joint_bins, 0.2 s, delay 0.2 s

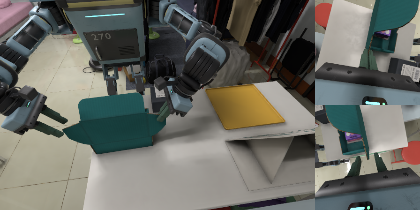R joints 99 21 -50 61 85 -96 -56, 636 -131 200, -2 49 -87, 100 2 -1, 39. L joints 100 32 -61 66 96 -87 -57, 627 177 179, 1 -50 -86, -100 -2 1, 2. Torso joints 425. Base. Camera 960 132 586, -69 7 -72, 13 99 -3

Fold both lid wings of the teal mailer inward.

127 127 128 127 127 129 128 49 128 128 128 128 128 128 128 0 128 128 128 128
